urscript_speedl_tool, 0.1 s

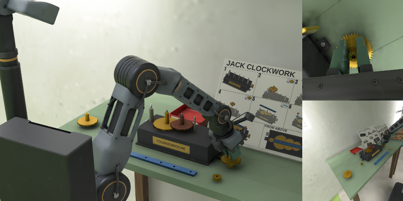R 246 839 1447, 34 91 24, 57 0 -82, 15. Base. Camera 893, -1 41 91, 100 3 0

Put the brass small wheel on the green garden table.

speedl(in_tool([0.000, 0.000, 0.000, 0.00, 0.00, 0.00]), a=5)
rq_move(145)
set_base([0.000, 0.000, 0.00])
